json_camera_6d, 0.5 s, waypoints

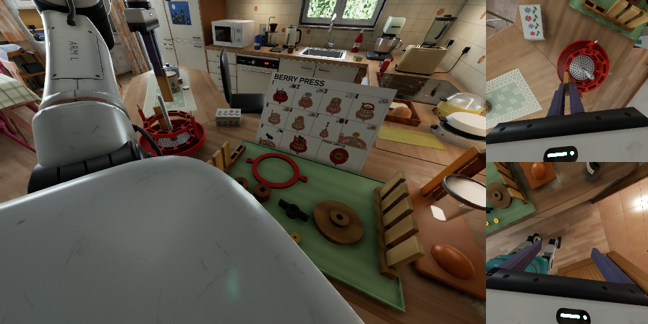R 369 215 -44, 0 72 70, 53 59 -61, 128. L -294 -320 593, 0 72 70, 8 69 -71, 11. Base. Head 58 44. Camera 471, 0 -72 -69
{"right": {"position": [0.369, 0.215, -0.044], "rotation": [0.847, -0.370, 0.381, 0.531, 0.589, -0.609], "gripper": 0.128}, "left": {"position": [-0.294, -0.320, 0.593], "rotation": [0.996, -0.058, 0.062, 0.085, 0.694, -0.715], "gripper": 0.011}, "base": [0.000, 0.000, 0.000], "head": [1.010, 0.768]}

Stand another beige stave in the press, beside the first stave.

{"right": {"position": [0.369, 0.215, -0.044], "rotation": [0.847, -0.369, 0.381, 0.531, 0.589, -0.609], "gripper": 0.128}, "left": {"position": [-0.294, -0.264, 0.647], "rotation": [0.997, -0.052, 0.061, 0.080, 0.690, -0.719], "gripper": 0.000}, "base": [0.000, 0.000, 0.000], "head": [1.008, 0.768]}
